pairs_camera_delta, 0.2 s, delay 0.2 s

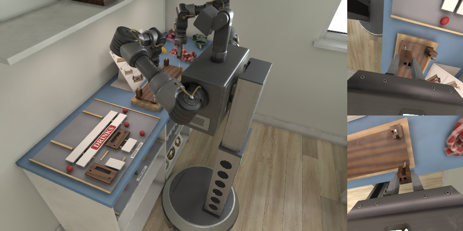R 44 -444 1639, -3 74 67, 38 -61 69, 29. L -115 -188 1352, -3 74 67, -92 -27 27, 29. Base. Camera 948, 3 -74 -67

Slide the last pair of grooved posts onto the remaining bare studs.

R: position x=+0 y=+13 z=+11 grip=-29 | L: position x=-1 y=+12 z=+10 rotation rx=+0.4 ry=-0.4 rz=+0.4 grip=-29 | base forward=+0 left=+0 turn_left=+0.0
